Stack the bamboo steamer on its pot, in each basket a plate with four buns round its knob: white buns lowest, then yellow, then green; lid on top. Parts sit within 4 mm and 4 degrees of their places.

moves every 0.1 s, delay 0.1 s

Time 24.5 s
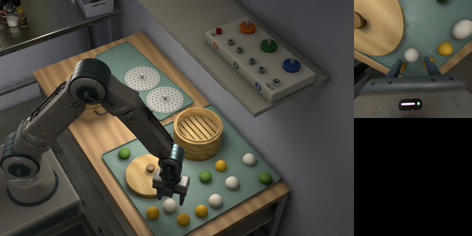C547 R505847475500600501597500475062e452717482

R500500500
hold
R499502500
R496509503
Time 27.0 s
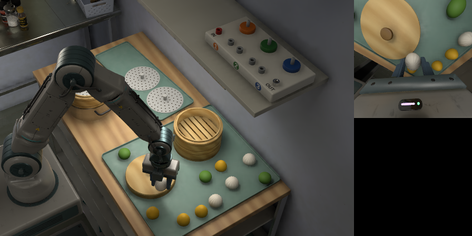C547 R495837487500600500597500476041e441709487

R468484543500498500500
R468486544500498501500
R468488544500498501500
R468489544500498501500
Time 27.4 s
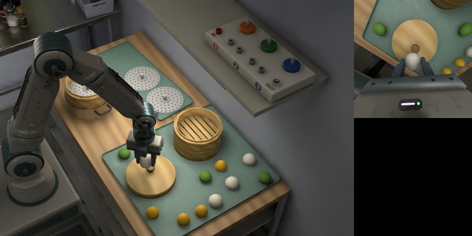C547 R482830505500600500598500479041e427703492

R467491544500497500500
R467492544
R467493544500498500500
R467493544500497501500
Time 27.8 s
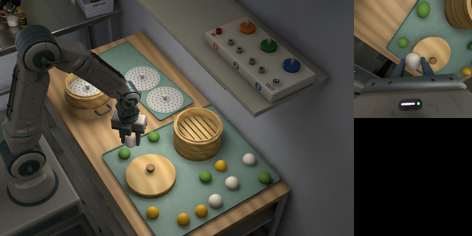C547 R468826523501600500598499482041e418701495

R467494545
R468494545501498501500
R468494545501498500500
R467493544501497500500
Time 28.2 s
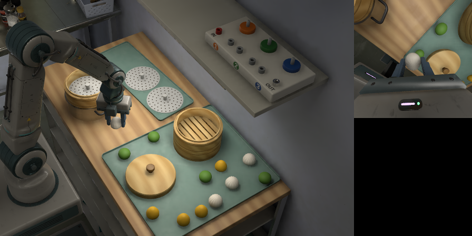C547 R454824542500600500599500485041e413700499

R466493544
R467494544500498501500
R467495544500498501500
R468494544500497500500
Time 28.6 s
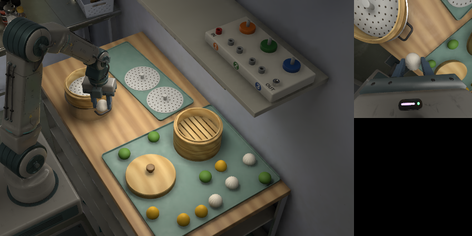C547 R440821560500600500599500488041e410701504

R467495544
R468497543501498500500e494507524
R474504535
R482508524
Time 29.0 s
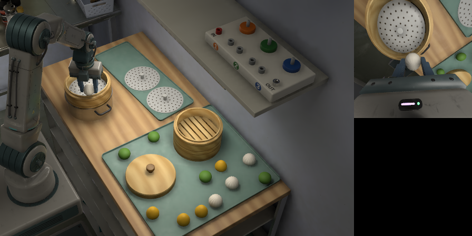C547 R427819578501600500600499491041e408704513

R492507512500500501500
hold
hold
hold
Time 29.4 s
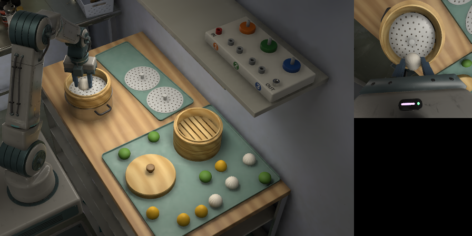C547 R422821585500600500600500492041e408706519

hold
hold
R500515500
R500530499
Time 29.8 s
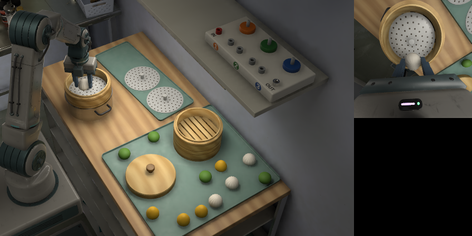C547 R422822585500600500600500492041e408706519

R500534499
R500526500
R500514499
R500505500500500500516
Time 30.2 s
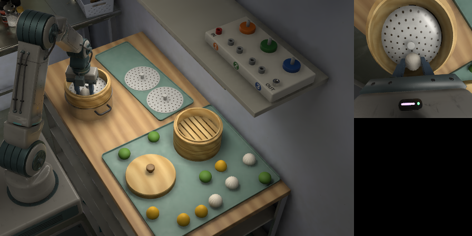C547 R422834585500600500600500492041e410710526

hold
hold
hold
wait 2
R501484500
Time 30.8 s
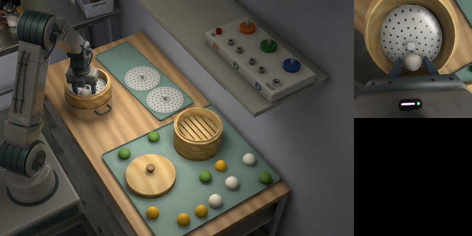C547 R422835585500600500600500492057e410710527

R503468498
R513459491
R525462483
R537471477500500500500
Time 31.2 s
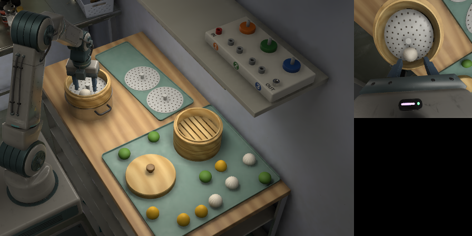C547 R425822582500600500600500492057e409706519

R543481473500500500505
R547489470
R549494470
R549497470
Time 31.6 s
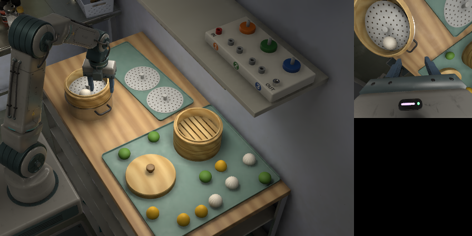C547 R443814571500600500600500492062e411703509

R549500470500500499500
R548502469
R549503469
R549504469
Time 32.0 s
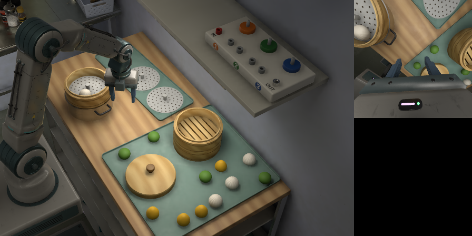C547 R464815559500600500600500492062e417703505

R549505470
R548506470
R548506470
R549507470
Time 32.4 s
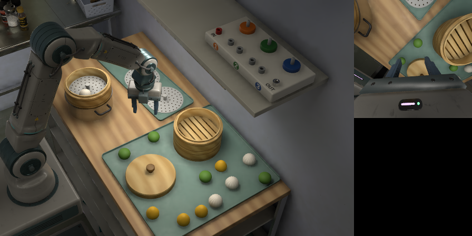C547 R484817546500600500600500492062e426705504

R549507470
R548508470
R548508470
R548509469e529517497
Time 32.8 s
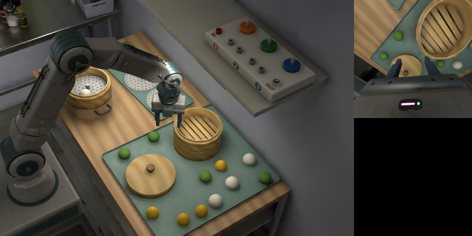C547 R504820534499600500600500492062e438710503

R548510469
R548511470
R547512470
R547514470
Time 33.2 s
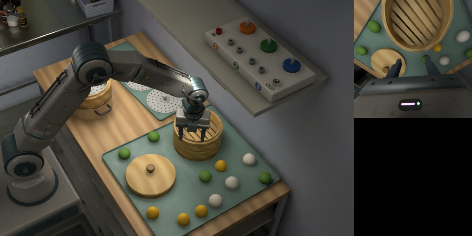C547 R525824522499600500600501492062e451719501

R547515471
R546518471
R545521472
R542526473
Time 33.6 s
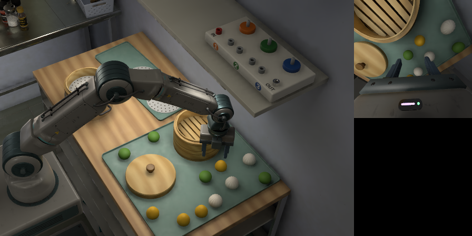C547 R544831510499600500600501492062e465731497

R538531476
R527533483
R516530490
R506518497
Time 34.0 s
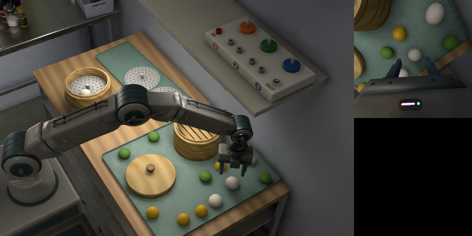C547 R558844501499600500600501492062e477749492

hold
R500500500
hold
R500502500
